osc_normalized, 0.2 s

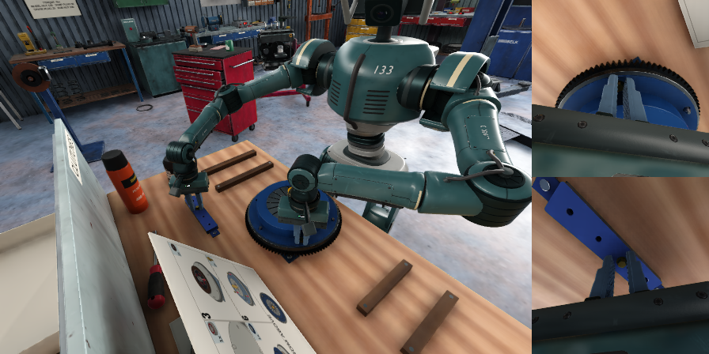R 571 -265 35, 1 1 -100, 80 -60 0, 18. L 460 98 88, 1 0 -100, 56 -83 0, 10. Base. Camera 778 347 593, -52 -61 -60, -74 68 -5

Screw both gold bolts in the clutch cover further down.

[0.001, 0.000, -0.010, 0.000, 0.000, 0.000, 0.68, 0.001, -0.004, 0.000, 0.000, 0.003, -0.197, 1.00, 0.000, 0.000, 0.000]
